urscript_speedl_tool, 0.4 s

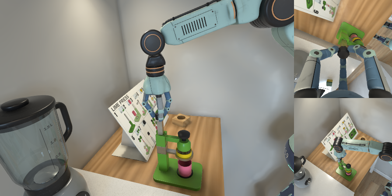R 12 291 541, 0 100 0, 91 0 -42, 29, tips 0 -22 147, 20 11 147, -19 12 147. Base. Camera 1402, -4 38 92, 99 11 0

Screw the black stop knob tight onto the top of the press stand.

speedl(in_tool([0.000, 0.000, 0.003, -0.01, 0.01, 2.21]), a=5)
rq_move(237)
set_thumb([0.000, 0.041, -0.021])
set_index([-0.051, -0.027, -0.032])
set_middle([0.048, -0.030, -0.029])
set_base([0.000, 0.000, 0.000])
